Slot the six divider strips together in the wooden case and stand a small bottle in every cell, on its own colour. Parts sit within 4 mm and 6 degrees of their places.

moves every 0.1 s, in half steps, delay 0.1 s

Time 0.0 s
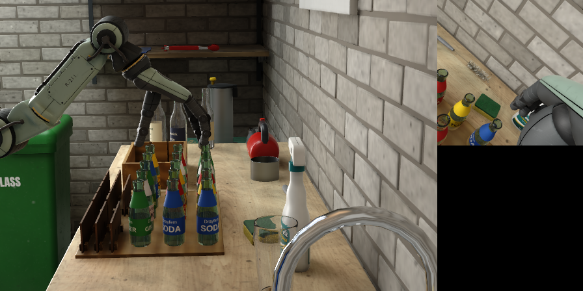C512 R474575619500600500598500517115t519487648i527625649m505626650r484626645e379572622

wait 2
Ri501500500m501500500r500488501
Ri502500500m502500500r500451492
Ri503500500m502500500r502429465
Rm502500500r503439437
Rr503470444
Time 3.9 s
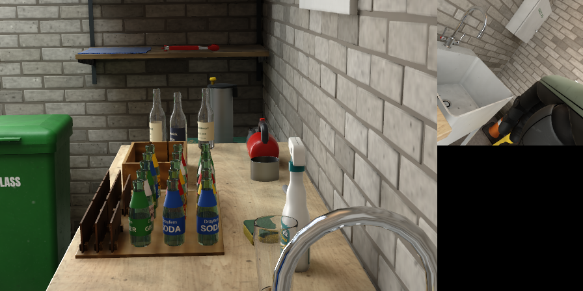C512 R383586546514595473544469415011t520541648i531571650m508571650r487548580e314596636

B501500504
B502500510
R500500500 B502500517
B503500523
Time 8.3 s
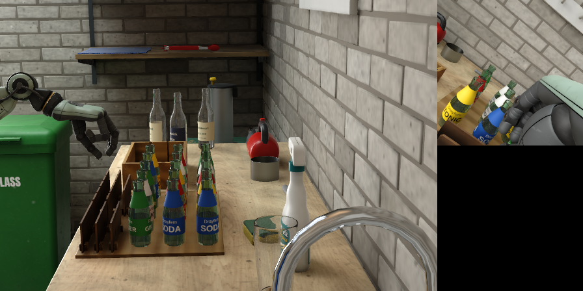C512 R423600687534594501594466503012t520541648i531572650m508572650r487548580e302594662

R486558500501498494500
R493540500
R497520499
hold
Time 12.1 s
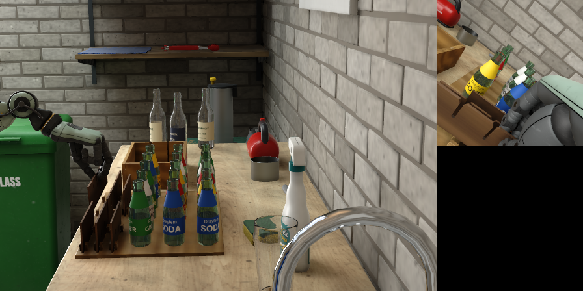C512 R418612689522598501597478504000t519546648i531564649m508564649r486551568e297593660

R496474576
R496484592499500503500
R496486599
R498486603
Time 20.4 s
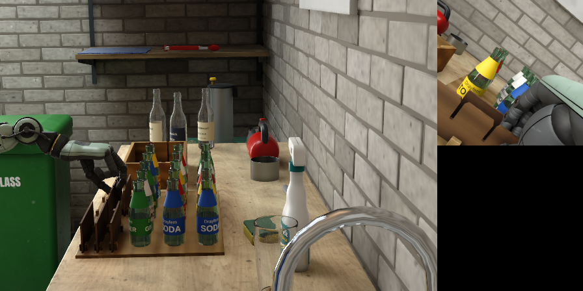C512 R429622688542591502591458503011t519541648i531571650m508572650r487549580e295593660

hold
Ri500499500m500499500
Rt500503500i500496500m500496500
hold
Rt500503500i500496500m500496500
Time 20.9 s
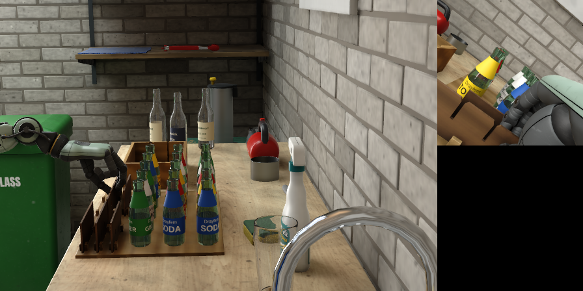C512 R429622688542591502591458503010t519541648i531570650m508571650r487549580e295593660

Rt500503500i500496500m500495500
Rt500503500i500496500
Rt500498500i500495500m500495500
Rt500504499i499498499m500499499
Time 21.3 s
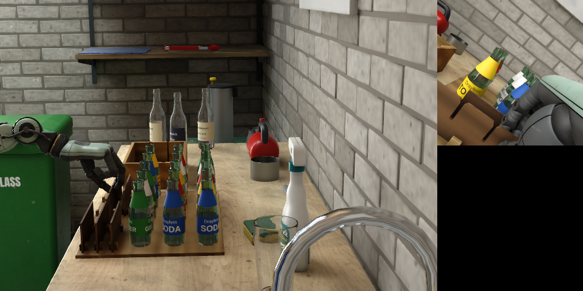C512 R429622688542591502591458503003t520544648i531566650m508566650r487549580e295593660

Rt501513496i498495498m499495497r500500497
Rt502522492i498493496m499493495r500500496
Rt503522492i498491496m499491495
Rt503521492i498490496m499490495r500500497
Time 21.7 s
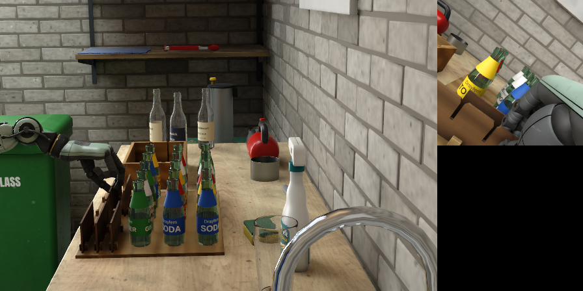C512 R429622688542591502591458503000t519545648i530564650m508565649r487549577e295593660

Rr500500497
Rr500500497
Rr500501497
Rr500501497
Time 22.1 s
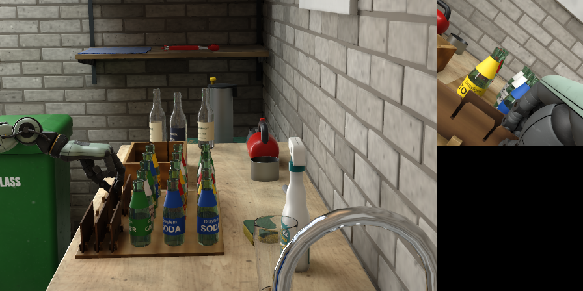C512 R429622688542591502591458503000t519546648i530564650m508564649r487549573e295593660

hold
R500496500499500503500r500501497
R499490498500500507500
R497482499500500512500
R497476499499500517500r500501498
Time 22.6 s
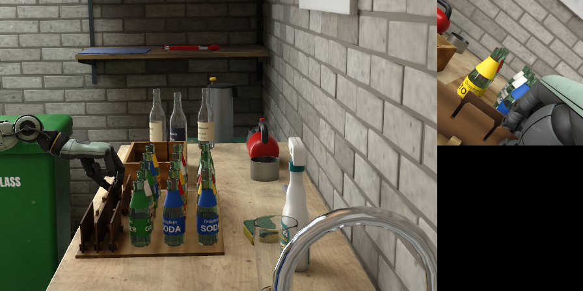C512 R428621688540592501592460503000t519546648i530564650m507564649r487550569e296593660

R498468501499500522500
R496456500499500524500
R487450517498500523500
R479452549499500517500
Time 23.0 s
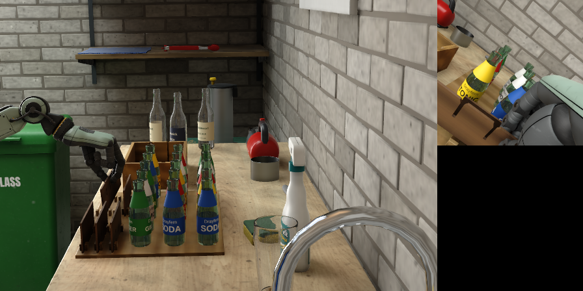C512 R427614688525597501597475503000t519546648i530564649m507563649r486551567e304595663

R476460574499500510500
R474470590
R481474597
R496476599
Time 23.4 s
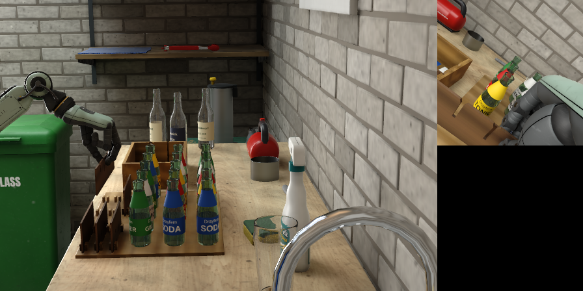C512 R421605702518598500598482503000t519546648i530564649m507563649r486551567e314596664

R515476599
R533476598499498503500
R545476595
R552478590500500500500
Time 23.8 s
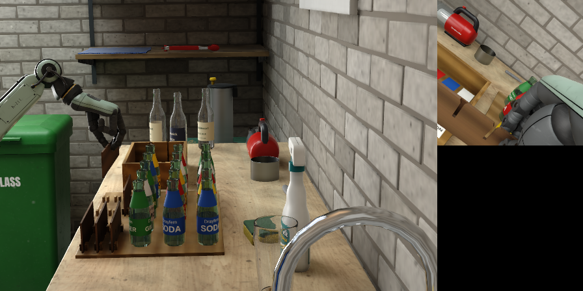C512 R423601722517599500598483503000t519546648i530564649m507563649r486551567e328595674

R553478589500500500500
R552476588
R552476588
R553478589t502521492m500492496
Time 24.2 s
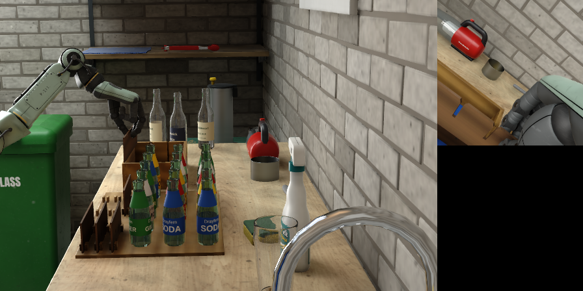C512 R436595744516599498599484504000t519546648i530564649m507563649r486551567e344590690

R555478588500500500500
R555478588
R551490586
R547514579
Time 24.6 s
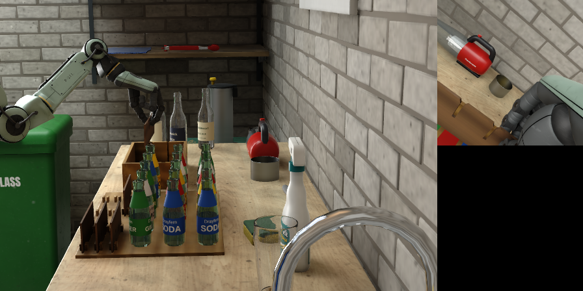C512 R448590764515599498599485503000t519546648i530564649m508564649r486551567e357580706

R538534561
R520546532
R506540510
R502522499
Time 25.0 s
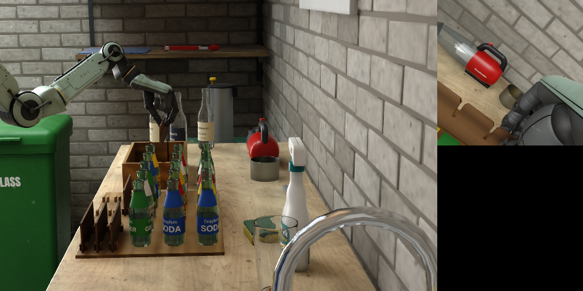C512 R456597778515599497599485503000t519546648i530564649m508564649r486551567e363573714

hold
R499500498
hold
R500504500499498498500
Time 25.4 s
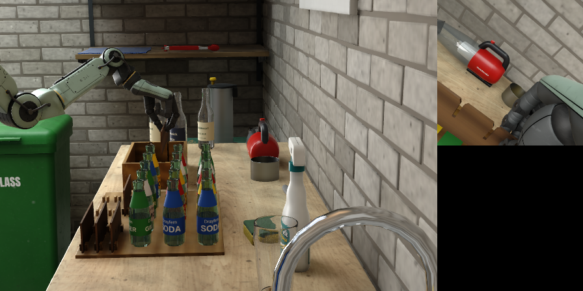C512 R456599778516599498599484504000t519546648i530564649m508563649r486551567e362574713

R500512500498496497500
R499516498498496497500
R499516498
R500514500
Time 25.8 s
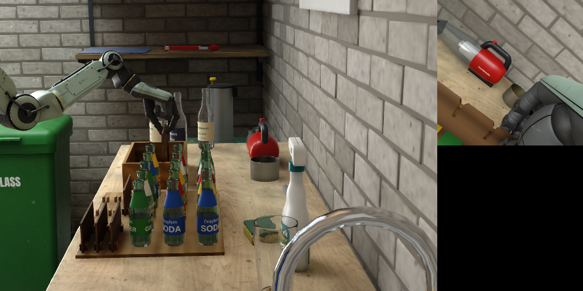C512 R456601778518598497598483506000t519546648i530564649m508563649r486551567e361575712

R501510502
R500504504
R500502507
R500502504
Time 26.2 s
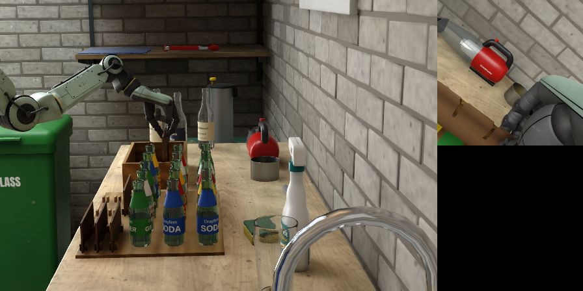C512 R456604778518598497598482506000t519546648i530564649m508563649r486551567e361575712

R500506500502500499500
R499510498504500500500
R498514497504500500500
R500520496504500500500
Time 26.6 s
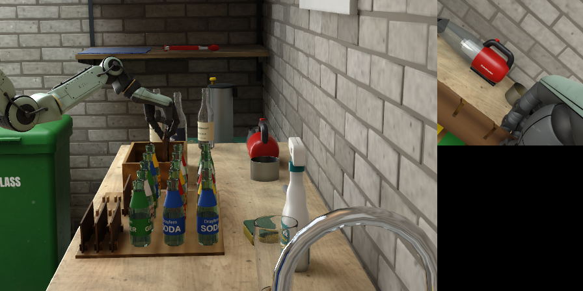C512 R456605778518598499598482506000t519546648i530564649m508564649r486551567e360576711

R501534497
R501548497503500501500
R501556497
R499556498
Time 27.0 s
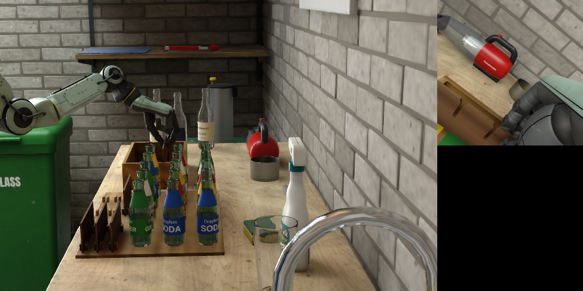C512 R456613778518598501598482505000t519546648i530564649m508563649r486551567e359578709

R499542498
R499524498
R499510498
hold
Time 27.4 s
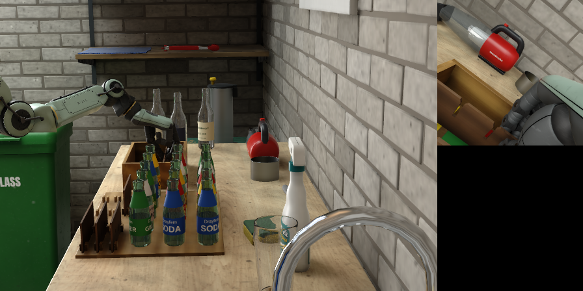C512 R456622778518598502598482505000t519546648i530564649m508563649r486551567e358579708

hold
R500498500t501512496i499495498m499496498
Rt500501500i500499500m500499500
R500496500t500499500i500501500m500501500
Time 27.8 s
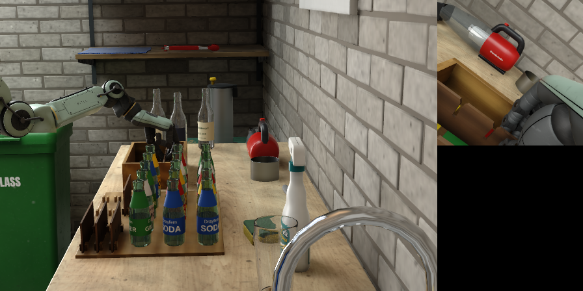C512 R456622778518598502598482505000t519546648i530564650m508564649r486551567e358579708

R500496500
R500496500t500500499i500501499m500501499
R500492500t500499500i500501500m500501500
R500476500t500497500i500504500m500504500
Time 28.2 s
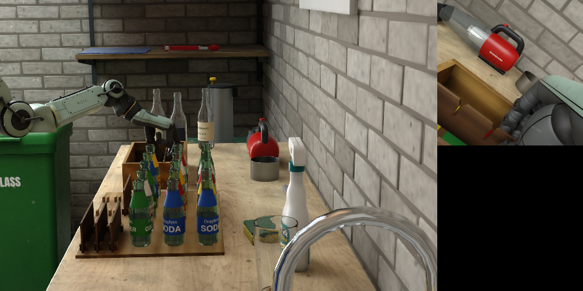C512 R456622778518598502598482505003t519544648i530566649m508565649r486551567e358579708

R498458497t500497500m500503500
R493442478499500498500i500504500m500504500r500499502
R489436455498500497500m500503500r500499506
R484440432500500496500i500502500r500498509
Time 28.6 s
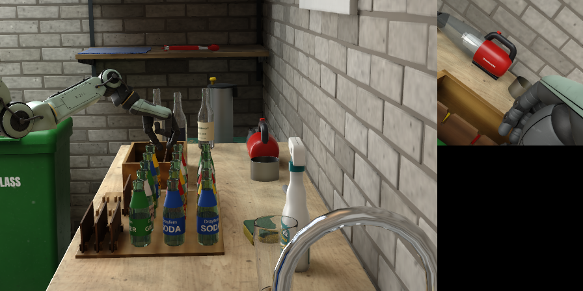C512 R456613776519598502598481505009t519541648i530569650m508569649r487551567e358579707

R480450416501500494500t500500501m500502501r500498508
R478456408500502493500r500499506
R478456408499502494500i501501500r500499504
R478460408499502494500
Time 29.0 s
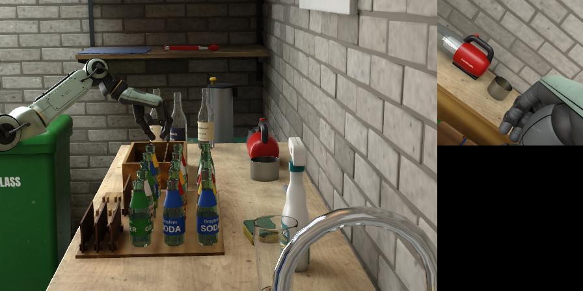C512 R451600756524597502597476505012t519540649i530571650m508572650r487549578e351586697

R477468406499500494500
R476476402497500492500
R477484399499502491500
R477494399500502493500
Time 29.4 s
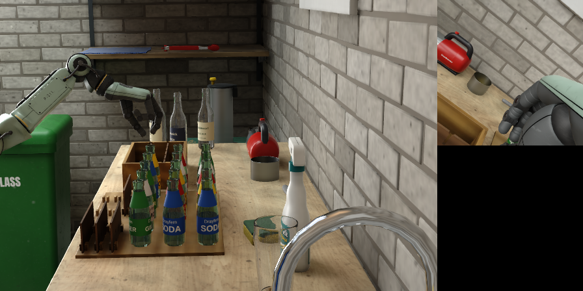C512 R446593735530595502595470505012t519540649i531572650m508572650r487548579e343591685

R475502400499502494500
R475512400499502494500
R476520402500500493500
R477526403499500491500
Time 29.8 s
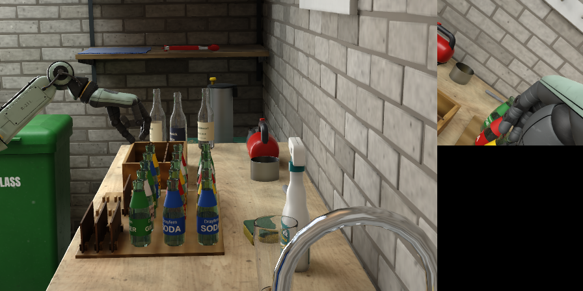C512 R441594712535594502594465504012t519540649i531572650m508572650r487548579e330595672

R477534406499502491500
R480554423499502494500
R486572443499502494500
R492568468
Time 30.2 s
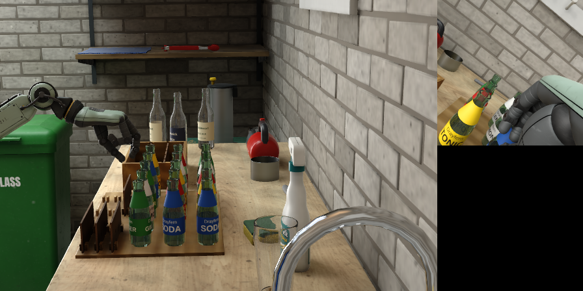C512 R437604694540592502591460504012t519541649i531572650m508572650r487548579e312595664

R496552486
R501528497499500498500
R500508500
hold
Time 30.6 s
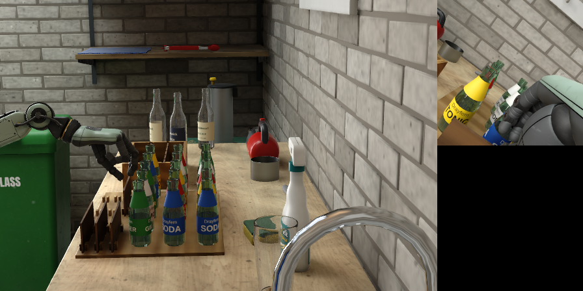C512 R436613691542591501591458504012t519541649i531572650m508572650r487548579e304595662

hold
R503518501500502500500
R507536500
R507540500
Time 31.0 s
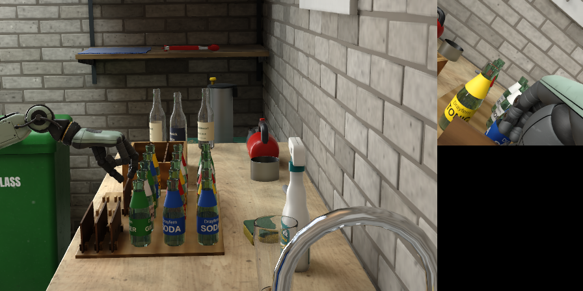C512 R437616691542591501591458503012t519541649i531572650m508572650r487548579e304595662

R504534500
R500520500
hold
R500500500
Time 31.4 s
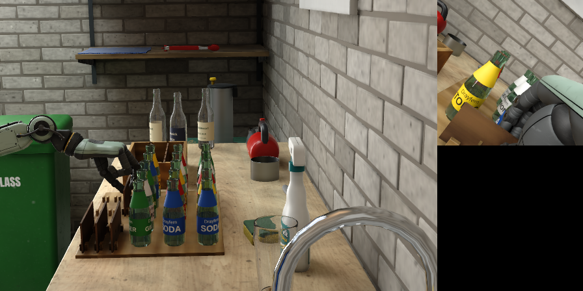C512 R437622691542591501591458503012t519541649i531572650m508572650r487548579e304594662

hold
Rt500503500m500498500
Rt500506500i500496501m500495500
Rt500506500m500495500
Rt500506500i500495500m500494500
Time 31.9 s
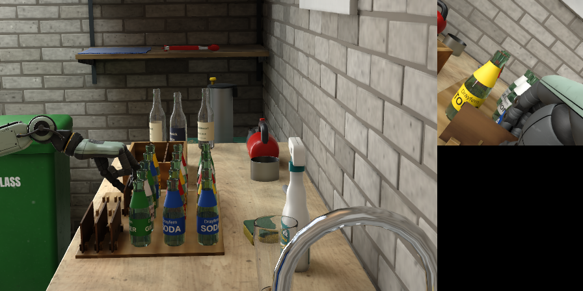C512 R437622691542591501591458503006t519544649i531571650m508569650r487548579e304594662

Rt500501499i500494499m500499499
Rt501505498i499497499m500497498
Rt502514495i498494498m499494497r500501498
Rt503523492i498491497m499490496r500500496
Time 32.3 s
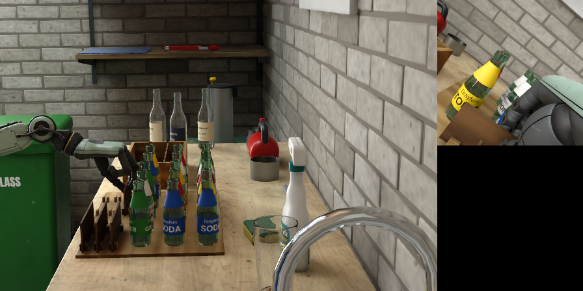C512 R437622691542591501591458503003t519544649i531566650m508567650r487548579e304594662

Rt503525491i498490496m499489495
Rr500500496
Ri498490496r500500497
Rr500500497
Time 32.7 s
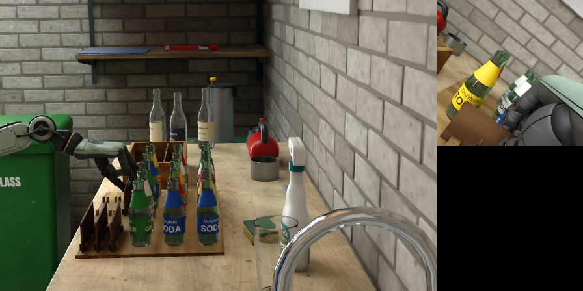C512 R437622691542591501591458503000t519547649i531566650m509566650r487548575e304594662

Rr500501497
R501498502
R500492500500500504500r500501497
R500486500501500509500
R498480501500500514500r500501497
